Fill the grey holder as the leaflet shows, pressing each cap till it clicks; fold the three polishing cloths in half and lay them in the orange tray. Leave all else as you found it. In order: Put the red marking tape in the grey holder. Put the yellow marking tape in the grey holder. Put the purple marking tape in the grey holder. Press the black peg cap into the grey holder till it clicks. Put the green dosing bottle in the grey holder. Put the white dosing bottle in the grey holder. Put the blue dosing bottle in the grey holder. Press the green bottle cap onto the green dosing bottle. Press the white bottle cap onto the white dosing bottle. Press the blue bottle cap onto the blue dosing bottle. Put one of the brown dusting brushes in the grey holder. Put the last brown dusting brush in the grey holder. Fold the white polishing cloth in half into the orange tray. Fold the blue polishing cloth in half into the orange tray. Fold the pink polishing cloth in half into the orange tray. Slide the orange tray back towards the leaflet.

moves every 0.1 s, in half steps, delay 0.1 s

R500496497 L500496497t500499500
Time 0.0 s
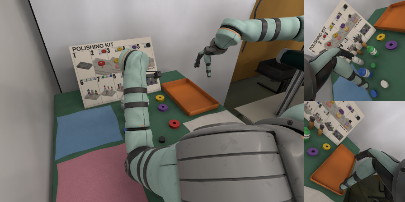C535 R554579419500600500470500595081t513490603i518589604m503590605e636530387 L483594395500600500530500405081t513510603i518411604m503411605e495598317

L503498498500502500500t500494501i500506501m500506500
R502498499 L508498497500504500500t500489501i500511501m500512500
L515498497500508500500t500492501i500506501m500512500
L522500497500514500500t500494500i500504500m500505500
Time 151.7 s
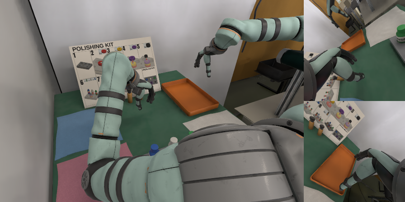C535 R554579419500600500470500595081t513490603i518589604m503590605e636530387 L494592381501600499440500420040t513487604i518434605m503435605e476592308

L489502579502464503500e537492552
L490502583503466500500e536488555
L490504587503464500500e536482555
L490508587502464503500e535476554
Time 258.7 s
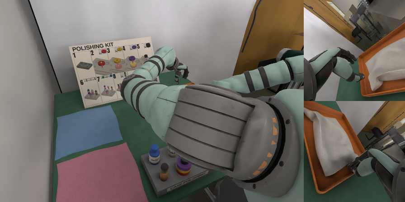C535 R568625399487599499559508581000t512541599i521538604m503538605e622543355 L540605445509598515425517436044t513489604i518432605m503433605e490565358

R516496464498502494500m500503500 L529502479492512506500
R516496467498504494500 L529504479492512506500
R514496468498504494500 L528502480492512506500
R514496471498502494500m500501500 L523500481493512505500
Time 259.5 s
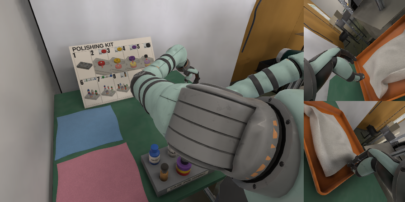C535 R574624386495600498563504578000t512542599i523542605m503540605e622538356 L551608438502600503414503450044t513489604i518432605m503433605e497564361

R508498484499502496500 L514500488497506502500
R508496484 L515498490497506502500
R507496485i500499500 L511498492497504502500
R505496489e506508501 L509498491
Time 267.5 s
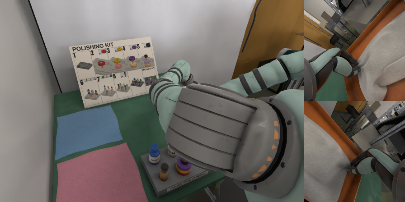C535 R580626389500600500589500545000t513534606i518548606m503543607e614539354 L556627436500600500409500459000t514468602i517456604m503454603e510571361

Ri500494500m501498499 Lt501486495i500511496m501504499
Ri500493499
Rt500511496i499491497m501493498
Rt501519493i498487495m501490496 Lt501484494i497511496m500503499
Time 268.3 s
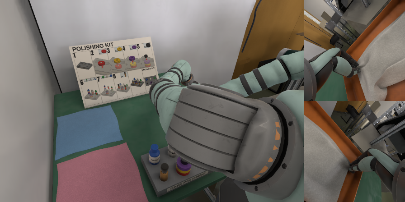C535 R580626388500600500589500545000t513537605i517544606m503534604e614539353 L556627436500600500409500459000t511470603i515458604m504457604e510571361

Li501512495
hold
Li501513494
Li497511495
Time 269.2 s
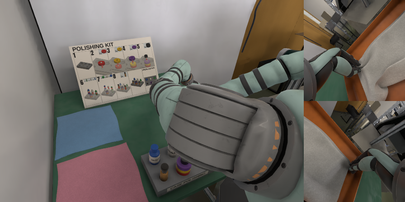C535 R580626388500600500589500545000t513538605i518545606m504533603e614539354 L556627436500600500409500459000t512469604i520461604m504458604e510571361

R500498500 L499504496m500505498
L499502496t504480492i498514494m500506498
R502494499 L500498497
R500490497 L500494497
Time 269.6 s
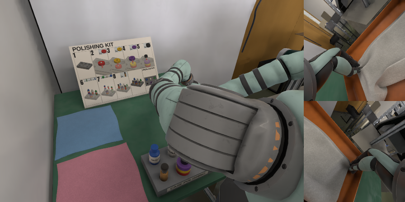C535 R580626388500600500589500545000t513538605i518545606m504533603e614539354 L556627436500600500409500459000t511469604i517460605m503458604e510571361

R499488498 L499488496
R498484497 L499482496
R498480494 L499476496t504479492m501506497
R498478494 L500472493e492486503
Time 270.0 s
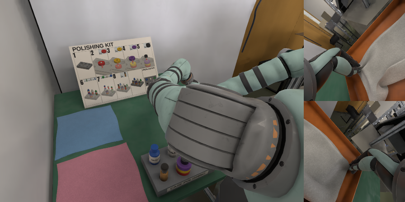C535 R579623388500600500589500545000t513538605i518545606m504533603e614537354 L555624436500600500409500459000t511469604i517460605m503458605e507570361

R495476493 L498474494e491484504
R493476493 L495474496
R491478494 L497474495i498515493
R491480494 L497476495
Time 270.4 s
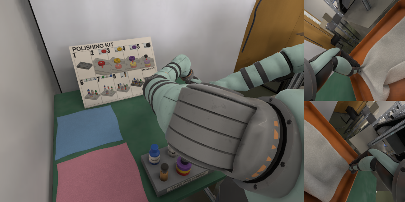C535 R578619387500600500589500545000t513539605i518545606m504533603e613533353 L554619436500600500409500459000t511469604i518459605m503458605e504567361

R493482493 L497480495
R495482493 L497480495t504479491
R497484495 L497482495m501507497
R497486495 L499486496
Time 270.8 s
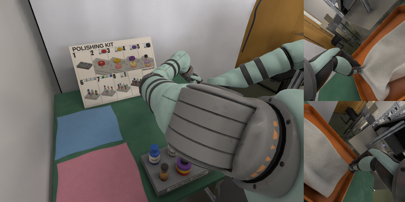C535 R576615387500600500589500545000t513539605i518545606m504533603e612531353 L553615435500600500409500459000t511469604i518460605m504458605e502566361

R497490495 L499488496
R498492497 L499488496
R499492498
R500494497 L500494497
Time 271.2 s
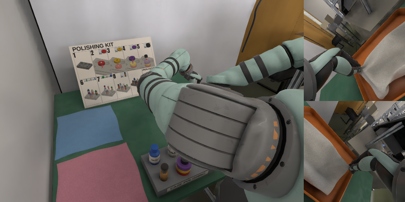C535 R575614386500600500589500545000t513539605i518545606m504533603e612530352 L553614435500600500409500459000t511469604i518460605m505459605e501565361

hold
hold
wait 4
R500494497 L500494497
R500490497 L499490496
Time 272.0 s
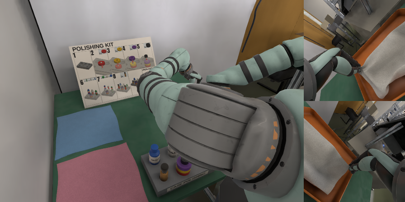C535 R575614386500600500589500545000t513539605i518545606m504533603e612530352 L553613435500600500409500459000t511469604i518460605m505459605e501565361

R499484496 L499482496
R498478494 L498478494
R497472495 L497472495
R497468495 L494466495
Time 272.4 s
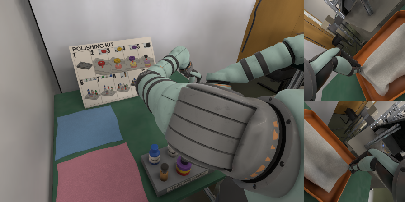C535 R574610386500600500589500545000t513539605i518545606m504533603e612527352 L552610435500600500409500459000t511469604i518460605m505459605e499563361

R495462493 L494462495
R495456493 L495458496
R499454496501500502500 L498454497
R503456498 L500454497
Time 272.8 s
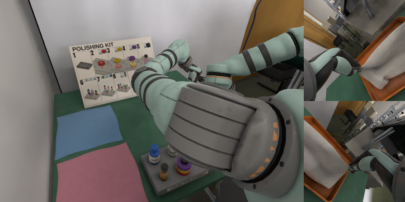C535 R572602385500600500589500545000t513539605i518545606m504533603e612520351 L550602435500600500409500459000t511469604i518460605m505459605e496560362

R509456499 L507454500
R513456501 L512454504
R515456504 L515456504
R518458505 L518458505
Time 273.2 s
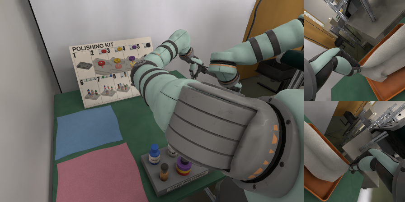C535 R574593386499600500589500545000t513539605i518545606m504533603e615513350 L552593435500600500409500459000t511469604i518460605m505459605e498555364

R521460505 L519460506
R522460507 L521460505
R521462505 L521460505
R521464505 L519462506
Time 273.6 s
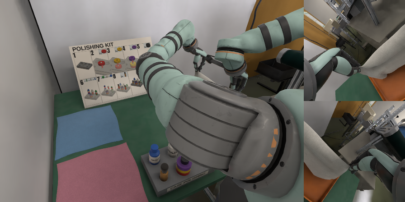C535 R578584387499600500589501545000t513539605i518545606m504533603e619507349 L556584437500600500409500459000t511469604i518460605m505459605e502550366

R518466505 L518466505
R518468505 L517468503
R518472505 L517470503
R518474505 L517474503
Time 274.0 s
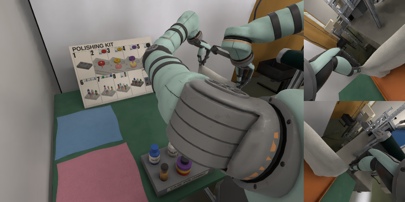C535 R582577389499600500589501545000t513539605i518545606m504533603e623502348 L560577439500600500409500459000t511469604i518460605m505459605e507546367

R515476504 L517474503
R514478502 L514476502
R513480501502500499500 L513480501
R511482502 L512482499
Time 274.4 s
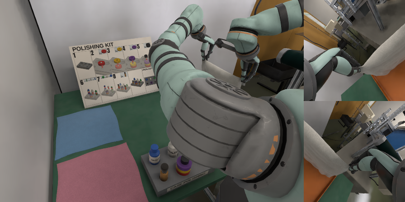C535 R585572390500600501589500545000t513539605i518545606m504533603e625499347 L563573441500600500409500459000t511469604i518460605m505459605e511542368

R511484502 L510484500
R510486500 L509486499
R507490500 L507488500
R506492498 L506490498
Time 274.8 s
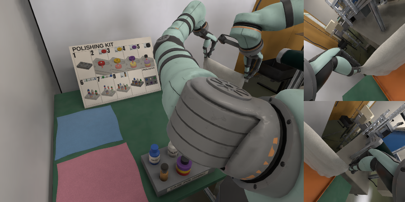C535 R587570391500600501589500545000t513539605i518545606m504533603e626498346 L565570442500600500409500459000t511469604i518460605m505459605e514540369

R506492498 L505492497
L502494496
L502494496
hold
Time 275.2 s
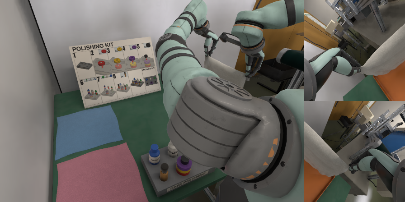C535 R588569391500600501589500545000t513539605i518545606m504533603e627497346 L565569442500600500409500459000t511469604i518460605m505459605e515540369

hold
hold
hold
hold
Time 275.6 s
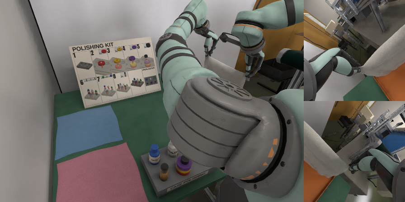C535 R588569391500600501589500545000t513539605i518545606m504533603e627497346 L565569442500600500409500459000t511469604i518460605m505459605e515540369

L499498496
R502496499
hold
L501496494
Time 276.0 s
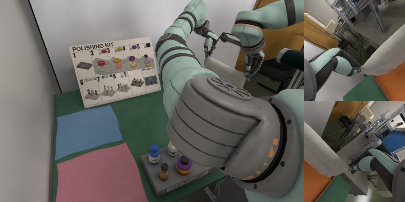C535 R587569392500600501589500545000t513539605i518545606m504533603e627497346 L565569442500600500409500459000t511469604i518460605m505459605e514540369

hold
hold
hold
hold
Re505510507
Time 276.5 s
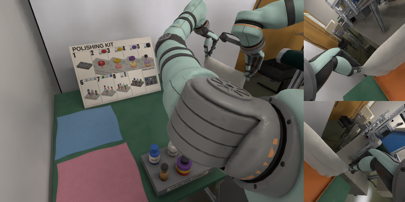C535 R587569392500600501589500545000t513539605i518545606m504533603e627497346 L565569442500600500409500459000t511469604i518460605m505459605e514540369

Re509520513
Re512522514
hold
R502500496e505512507 L502498496
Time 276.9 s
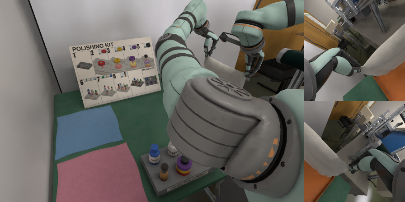C535 R588569392500600501589500545000t513539605i518545606m504533603e629500348 L565569442500600500409500459000t511469604i518460605m505459605e514540369

R499504496e502512506 L499502496
R499508496e497514507 L498506494
R500510497 L498508494
R498514497498502501500 L498514494
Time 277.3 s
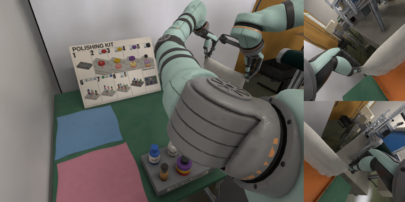C535 R587571391500600501589500545000t513539605i518545606m504533603e629502349 L564571441500600500409500459000t511469604i518460605m505459605e513541369

R494516495 L497516492
R490518492500500500500 L490518490
R486518490 L485518489
R483518490 L482516488
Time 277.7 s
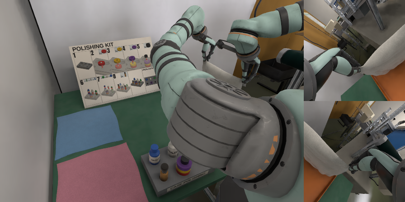C535 R584577390500600500590500544000t513539605i518545606m504533603e627505350 L562577440500600500409500459000t512469604i518460605m505459605e509545368

R482516488 L482516488
R482516488 L481518487
R482518488 L481516487
R482518488 L482516488
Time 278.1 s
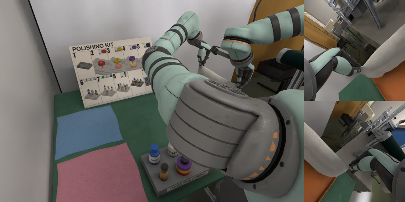C535 R580581388500600500590500544000t513539605i518545606m504533603e623509350 L557581438500600501409500459000t511469604i518460605m505459605e503549366

R482516488 L482516488e484506494
R482516488 L484516487
R482516488 L481516487
R482518488 L482516488
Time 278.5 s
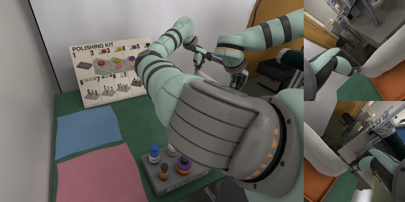C535 R575585386500600500590500544000t513539605i518545606m504533603e618512351 L553585436500600500409500459000t511469604i518460605m505459605e498551364

R483518490 L482516488
R483518490 L482518488
R482516488 L482518488
R483516490 L482516488
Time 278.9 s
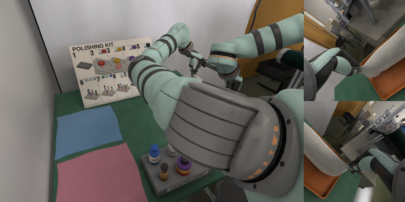C535 R571589384500600500590500544000t513539605i518545606m504533603e614515350 L549590434500600500409500459000t511469604i518460605m505459605e494554362

R485518489 L483516490
R485516489 L485514489
R486514490 L485514489
R487512492 L486512490
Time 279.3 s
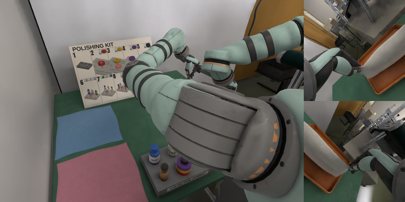C535 R567594383500600500590500544000t513539605i518545606m504533603e610519350 L545594432500600500409500459000t512469604i518460605m505459605e490557360

R489510491 L490510492
R491508491e494520502 L493508493
R493508493e495524503 L493506493
R495506496e497520502 L494504495
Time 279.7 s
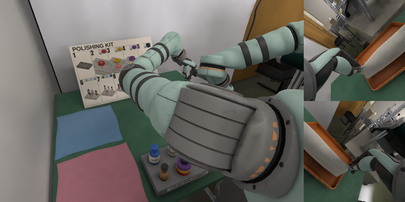C535 R564597381500600500590500544000t513539605i518545606m504533603e608522350 L542597431500600500409500459000t512469604i518460605m505459605e488558359

R498502497e497516502 L497502495
R499500496 L498500494
R499498496 L499498496
hold
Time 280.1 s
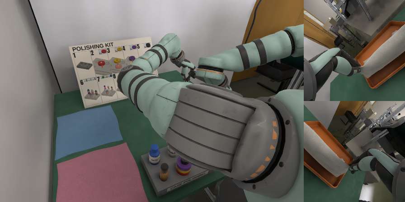C535 R564597381500600500590500544000t513539605i518545606m504533603e608524350 L541597431500600500409500459000t512469604i518460605m505459605e487559358

hold
hold
R503498498
hold
R503498498 L503496498
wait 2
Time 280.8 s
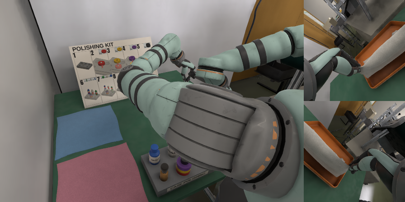C535 R564598381500600500590500544000t513539605i518545606m504533603e608524350 L542597431500600500409500459000t512469604i518460605m505459605e488559358

hold
R503498498 L502498499
R503502498 L503500498
R506506498 L506504498
R509508499 L507508500
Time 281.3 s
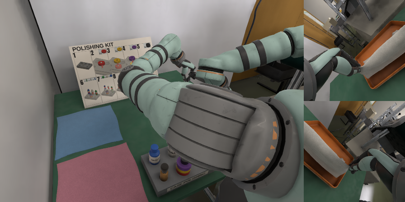C535 R564599381500600500590500544000t513539605i518545606m504533603e608525351 L542598431500600500409500459000t512469604i518460605m505459605e488559359

R511512502 L508512501
R512516504 L511516502
R514520502500500500500 L514520502500500500500
R515524504 L514522502
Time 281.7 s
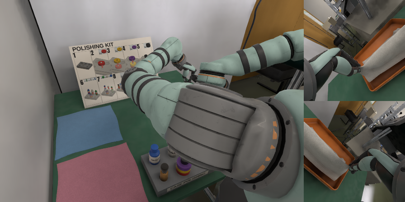C535 R567604382500600500590500544000t513539605i518545606m504533603e610527351 L544604432500600500409500459000t512469604i518460605m505459605e491561359

R515524504 L517522503
R515522504 L517522503
R517524503 L517522503
R517524503 L515522504
